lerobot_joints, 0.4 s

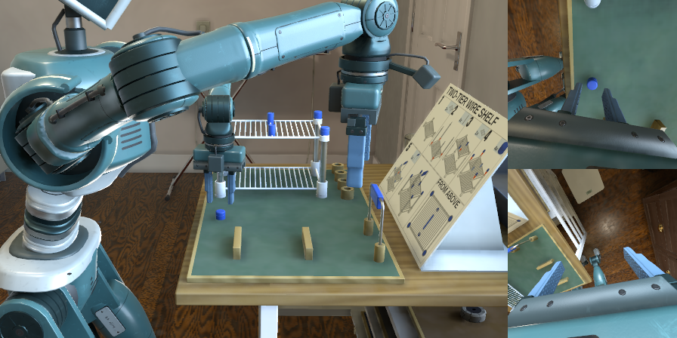R joints 126 46 -111 79 -67 100 -134, 501 -304 303, 0 0 -100, -26 -97 0, 110. L joints 102 50 -116 141 -98 74 -10, 280 170 64, 0 0 -100, 98 -18 0, 38. Torso joints 418. Base. Camera 344 -1112 573, 1 95 -32, 100 -1 0
{"right_j1.pos": 125.9, "right_j2.pos": 46.1, "right_j3.pos": -110.9, "right_j4.pos": 79.4, "right_j5.pos": -67.2, "right_j6.pos": 100.2, "right_j7.pos": -134.2, "right_grip.pos": 100, "left_j1.pos": 102.3, "left_j2.pos": 50.3, "left_j3.pos": -115.6, "left_j4.pos": 140.9, "left_j5.pos": -97.8, "left_j6.pos": 74.1, "left_j7.pos": -10.3, "left_grip.pos": 35, "t1.pos": 417.7, "forward.pos": 0.0, "left.pos": 0.0, "turn_left.pos": 0.0}

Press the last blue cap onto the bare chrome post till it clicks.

{"right_j1.pos": 125.8, "right_j2.pos": 46.1, "right_j3.pos": -110.9, "right_j4.pos": 79.4, "right_j5.pos": -67.2, "right_j6.pos": 100.2, "right_j7.pos": -134.2, "right_grip.pos": 100, "left_j1.pos": 100.9, "left_j2.pos": 50.0, "left_j3.pos": -116.4, "left_j4.pos": 140.6, "left_j5.pos": -100.0, "left_j6.pos": 73.4, "left_j7.pos": -9.8, "left_grip.pos": 35, "t1.pos": 417.7, "forward.pos": 0.0, "left.pos": 0.0, "turn_left.pos": 0.0}
